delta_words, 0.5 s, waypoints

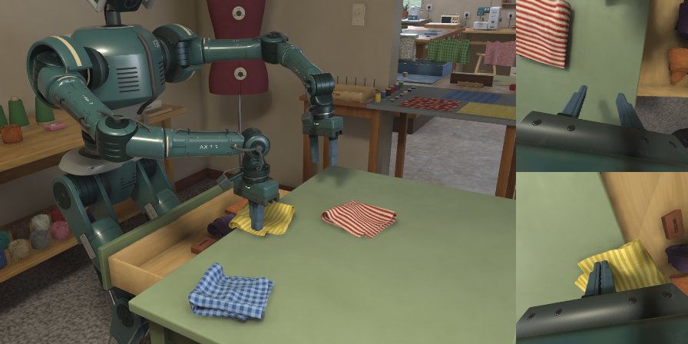R -11 545 1083, 1 100 2, -70 0 72, 2. L 178 459 1308, 7 99 -9, -67 11 73, 54. Base. Camera 1362, -1 35 94, 100 2 0

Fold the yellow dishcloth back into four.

R right 21 down 1 near 2 ccw 6 open 4 L right 0 tipaway 0 B500500500
